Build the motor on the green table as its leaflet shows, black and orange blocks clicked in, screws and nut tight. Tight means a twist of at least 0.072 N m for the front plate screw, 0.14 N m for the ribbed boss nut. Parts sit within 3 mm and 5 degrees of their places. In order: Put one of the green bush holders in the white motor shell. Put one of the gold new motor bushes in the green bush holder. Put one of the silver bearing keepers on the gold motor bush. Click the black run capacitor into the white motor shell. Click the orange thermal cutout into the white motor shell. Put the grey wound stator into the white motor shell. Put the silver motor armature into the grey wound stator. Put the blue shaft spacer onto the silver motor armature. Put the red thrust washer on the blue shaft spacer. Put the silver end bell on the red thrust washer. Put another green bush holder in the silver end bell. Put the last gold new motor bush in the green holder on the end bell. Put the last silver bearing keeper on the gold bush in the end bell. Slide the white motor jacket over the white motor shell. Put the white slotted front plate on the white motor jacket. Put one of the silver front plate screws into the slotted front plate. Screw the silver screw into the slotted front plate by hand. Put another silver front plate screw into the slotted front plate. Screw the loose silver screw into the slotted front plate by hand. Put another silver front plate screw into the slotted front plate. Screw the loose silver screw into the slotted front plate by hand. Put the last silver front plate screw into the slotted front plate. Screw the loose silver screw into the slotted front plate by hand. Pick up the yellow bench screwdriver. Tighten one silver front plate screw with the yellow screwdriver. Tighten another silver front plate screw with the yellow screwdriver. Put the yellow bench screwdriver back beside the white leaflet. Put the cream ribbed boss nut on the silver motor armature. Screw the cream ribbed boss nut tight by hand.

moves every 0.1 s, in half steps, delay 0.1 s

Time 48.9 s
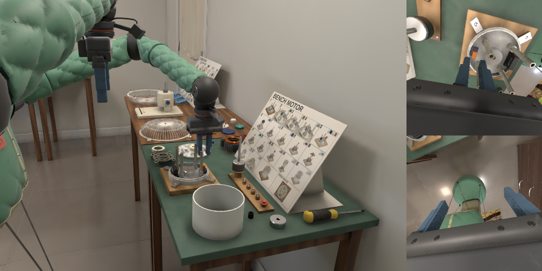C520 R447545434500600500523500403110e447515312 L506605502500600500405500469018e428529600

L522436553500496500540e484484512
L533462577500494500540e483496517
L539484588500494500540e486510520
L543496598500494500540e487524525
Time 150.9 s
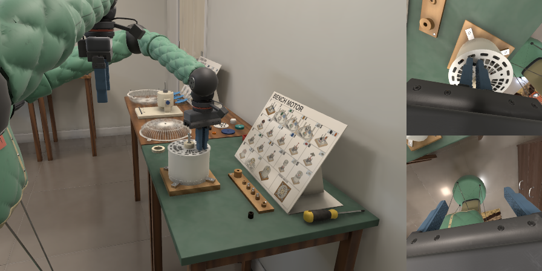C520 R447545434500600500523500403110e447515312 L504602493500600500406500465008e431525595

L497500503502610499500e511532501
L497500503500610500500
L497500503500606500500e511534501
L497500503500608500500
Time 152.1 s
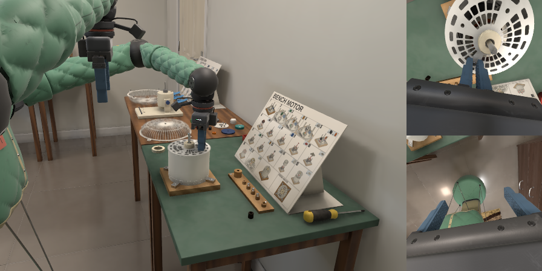C520 R447545434500600500523500403110e447515312 L504602493500600500537500593008e434540598

L497500503500566500500
hold
L497500503500506500500
hold
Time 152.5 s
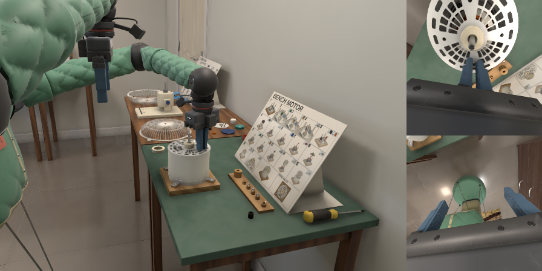C520 R447545434500600500523500403110e447515312 L504602493500600500570500572008e434542598

hold
L497500503500498500510
L497500503500498500506
hold
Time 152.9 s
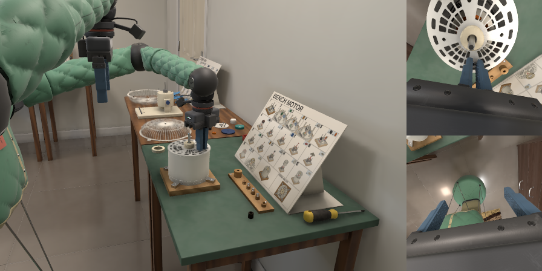C520 R447545434500600500523500403110e447515312 L504602493500600500570500572008e434542599

hold
hold
hold
L497496500500492500500
L497496500500454500500e503494495
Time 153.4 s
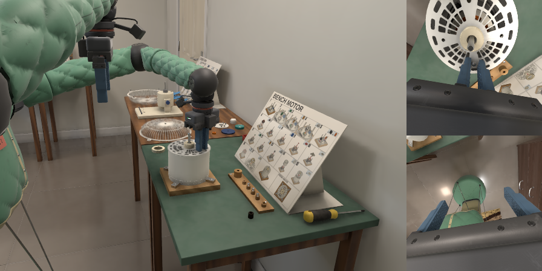C520 R447545434500600500523500403110e447515312 L504602493500600500569500572014e434542598

L498496501500414500500
L498496501500392500500e502484493
L497498503500386500500
L497496503500384500500e502482490
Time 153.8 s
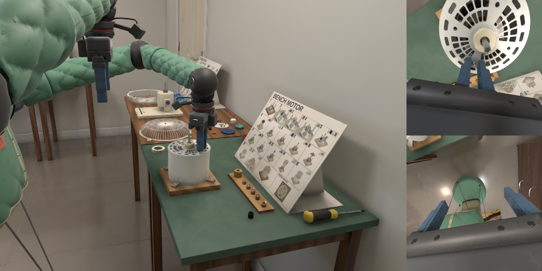C520 R447545434500600500523500403110e447515312 L504602493500600500515500599014e433538598

L496498501500386500500
L497496500500386500500e504482489
L498496501500386500500
L498496501500384500500e502478487
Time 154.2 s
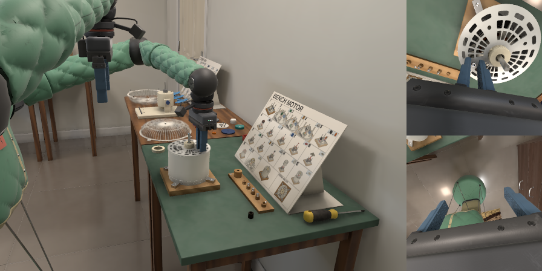C520 R447545434500600500523500403110e447515312 L504602493500600500438500578014e432533597

L497500503500388500500
L498496501500386500500e502478487
L497498500500386500500
L497496500500386500500e502476485
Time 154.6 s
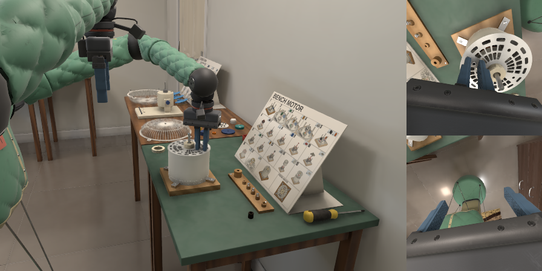C520 R447545434500600500523500403110e447515312 L504602493500600500400500508014e432527595

L497496503500384500500
L498496501500384500500e502478485
L498496501500384500500
L498496501500384500500e501470480
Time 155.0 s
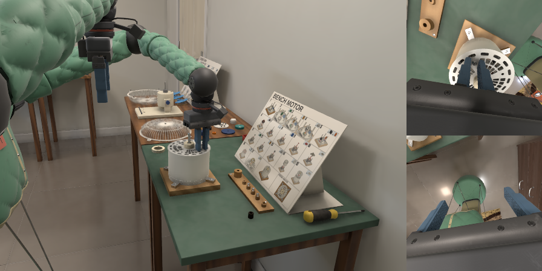C520 R447545434500600500523500403110e447515312 L504602493500600500426500432014e431521593

L497496503500386500500
L496496501500386500500e501472480
L497498500500386500500
L498496501500386500500e500468476
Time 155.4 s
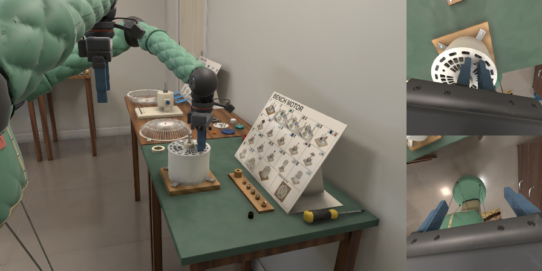C520 R447545434500600500523500403110e447515312 L504602493500600500500500400014e429514590

L498496501499386498500
L497496503499386498500e499466474
L496496501500384500500
L497496500500386500500e501464467
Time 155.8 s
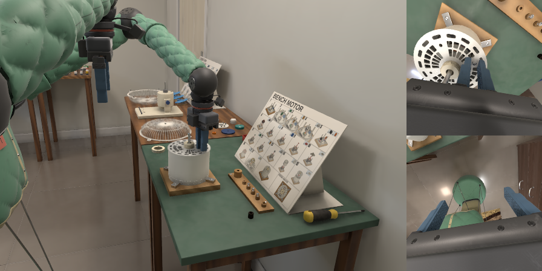C520 R447545434500600500523500403110e447515312 L504602493500600500573500431014e427505586

L498498501500384500500
L498496501500384500500e498462462
L497496503500394500500
L497494503500432500500
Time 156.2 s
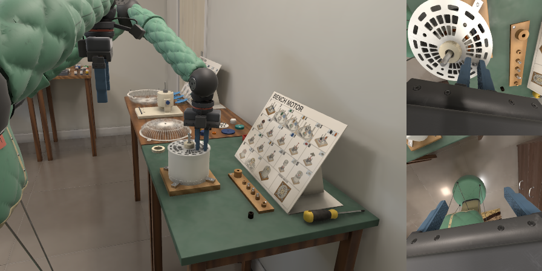C520 R447545434500600500523500403110e447515312 L504602493500600500600500507014e425496579

hold
L498500501500496500500
L498498501499500498486
hold
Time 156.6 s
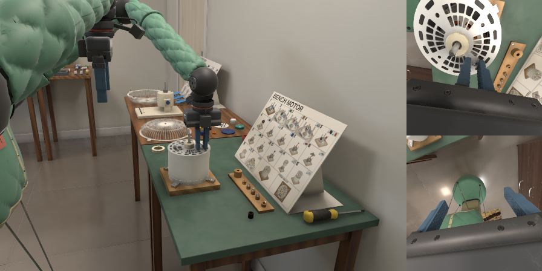C520 R447545434500600500523500403110e447515312 L504602493500600500596500527014e425495578

hold
hold
hold
hold
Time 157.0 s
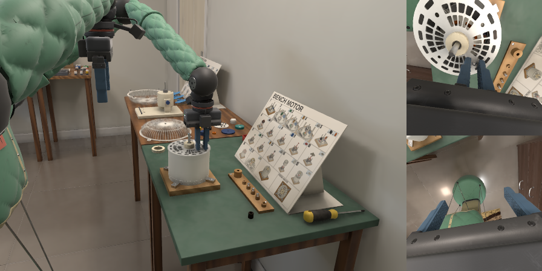C520 R447545434500600500523500403110e447515312 L504602493500600500596500527008e425494579

L497498500500508500500
L497498500500546500500e515526505
L497498500500588500500
L496498501500612500500e522558528
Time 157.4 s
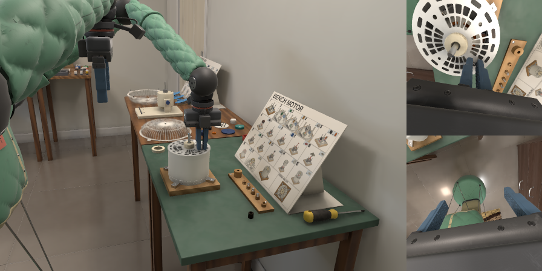C520 R447545434500600500523500403110e447515312 L504602493500600500600500506008e426498581

L496498501500616500500
L496498501500618500500e521558524
L496498501500616500500e518556521
L496498501500618500500e519554518
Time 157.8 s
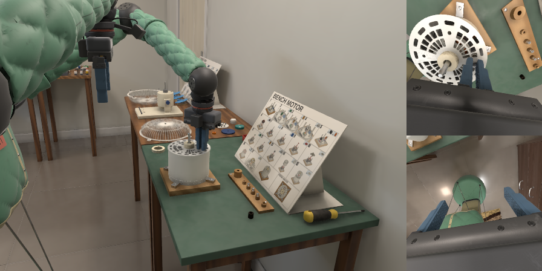C520 R447545434500600500523500403110e447515312 L504602493501600500572500431008e428507587

L496498501498618501500
L496498501500618503500e519552515
L496498501501618502500
L496498501500618500500e515542508
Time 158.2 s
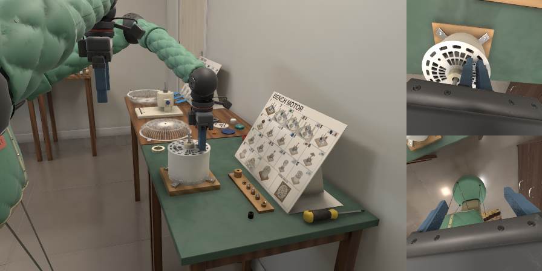C520 R447545434500600500523500403110e447515312 L504602493500600500497500400008e430516591

L494500502500616500500
L495500504500620500500e515546508
L495500504501618502500
L495500504501620502500e514540504
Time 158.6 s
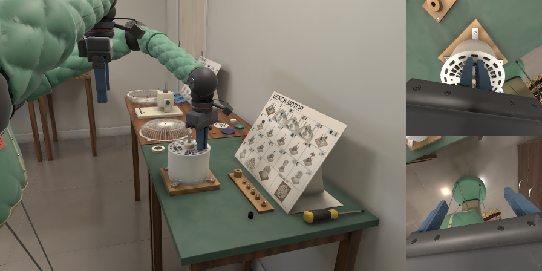C520 R447545434500600500523500403110e447515312 L504602493501600500424500435008e431523594

L495500504500616500500
L495500504500616500500e513538502
L495500504500618500500
L497500503503618500500e513534499
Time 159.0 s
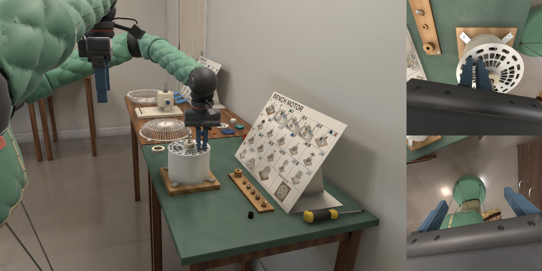C520 R447545434500600500523500403110e447515312 L504602493500600499401500511008e432530596

L497500503502620499500
L497500503500616500500e511530498
L498500504500618500500
L498500504500616500500e510530499
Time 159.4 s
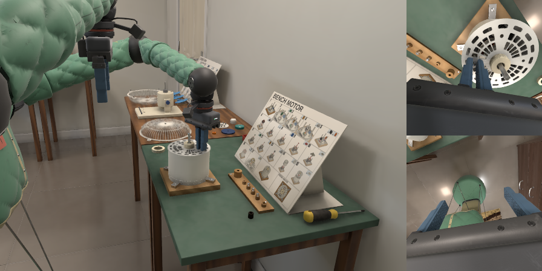C520 R447545434500600500523500403110e447515312 L504602493500600500443500582008e433535597

L498500504500614500500
L497500503500616500500e508530501
L497500503500618500500
L497500503500618500500e509528498
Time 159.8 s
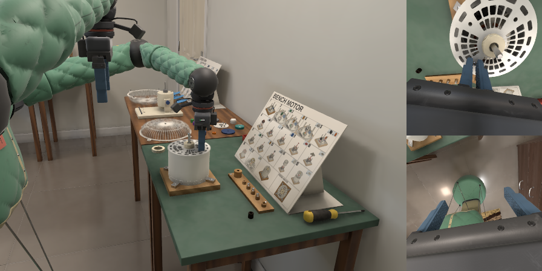C520 R447545434500600500523500403110e447515312 L504602493500600500522500598008e434540598

L497500503500608500500
L497500503499568498500
L497500503499528498500
L497500503500506500500
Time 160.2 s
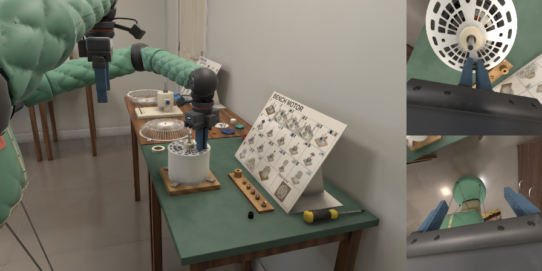C520 R447545434500600500523500403110e447515312 L504602493500600499574500567008e434543599

hold
L498500501500498500510
L498500501500498500506
hold
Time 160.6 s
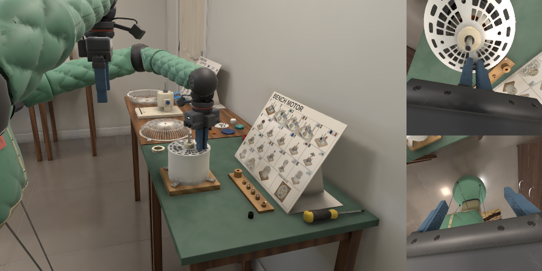C520 R447545434500600500523500403110e447515312 L504602493500600499575500566018e434543599

hold
L496496501500492500500e505496493
L496496501500454500500e503492495
L497496503500412500500
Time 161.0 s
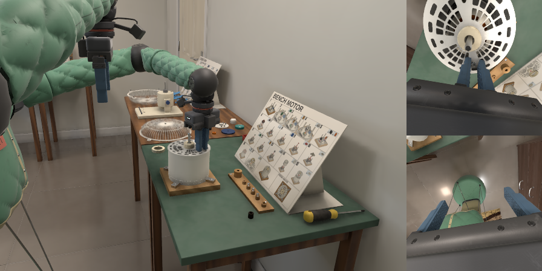C520 R447545434500600500523500403110e447515312 L504602493500600500571500570014e434541598

L498498501500388500500e503490492
L498498501500386500500
L497496500500382500500e504482489
L497496503500384500500
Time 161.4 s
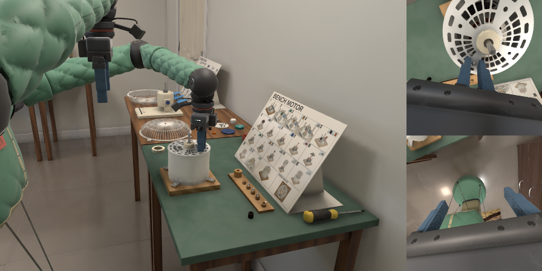C520 R447545434500600500523500403110e447515312 L504602493500600500501500600014e433538598

L498496501500386500500e502482490
L498498501500382500500
L498496501500384500500e502482490
L497498503500384500500
